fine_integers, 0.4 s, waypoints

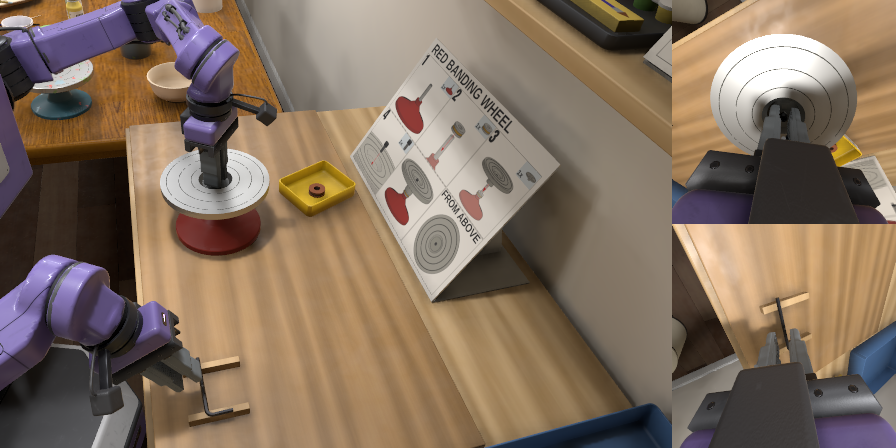R 513 -254 886, 47 18 -87, 81 30 50, 17. L 486 91 947, 0 0 -100, 23 97 0, 13. Camera 678 -677 1551, 2 75 -67, 100 5 8
51275,-25351,88623,15858,22845,6130,1738,48639,9100,94715,-3575,-31209,-16,1344

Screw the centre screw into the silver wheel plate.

51273,-25347,88646,15858,22841,6137,1738,48616,9119,94784,13610,-28306,-8,1344
